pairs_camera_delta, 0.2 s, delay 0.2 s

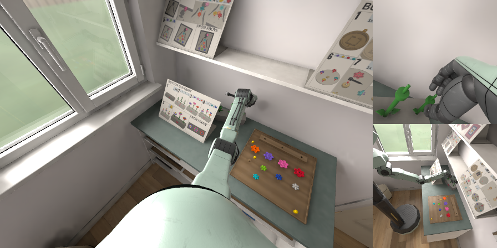R 401 -120 952, 14 52 84, 70 -65 29, 32, tips 20 30 149, 29 81 150, 7 81 150, -13 48 80. Base. Camera 1618, 0 -64 -77

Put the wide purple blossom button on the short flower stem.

position x=+0 y=-30 z=-36 rotation rx=-0.1 ry=+0.0 rz=+0.0 grip=-1 thumb thumb_x=+0 thumb_y=+1 thumb_z=+0 index index_x=+0 index_y=+0 index_z=+0 middle middle_x=+1 middle_y=+1 middle_z=+0 ring ring_x=+0 ring_y=+0 ring_z=+1
